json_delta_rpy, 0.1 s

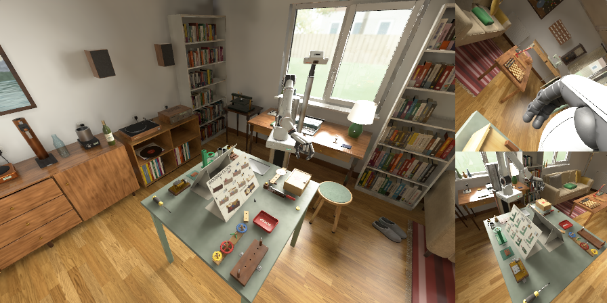R 470 236 224, 31 17 -93, 24 94 25, 50, tips 21 31 176, 34 102 178, 9 102 178, -14 57 94, -31 55 84. Base. Camera 1767 191 1064, -76 -34 -56, -40 92 -1

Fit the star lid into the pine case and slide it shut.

{"done": true}
